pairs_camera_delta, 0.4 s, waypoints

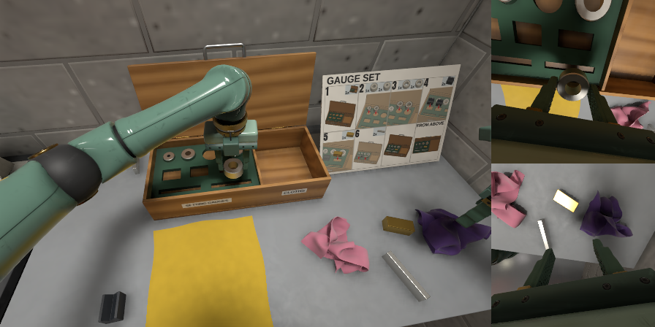R 445 93 451, -1 64 77, 86 -40 33, 62. L -31 1 578, 0 65 76, 100 -3 3, 49. Base. Head 0 50. Camera 601, 0 -64 -77

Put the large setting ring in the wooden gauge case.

R: position x=+0 y=+0 z=+0 | L: position x=-68 y=-66 z=+80 rotation rx=+0.3 ry=-4.2 rz=-4.8 grip=-10 | base forward=+0 left=+0 turn_left=+0.0
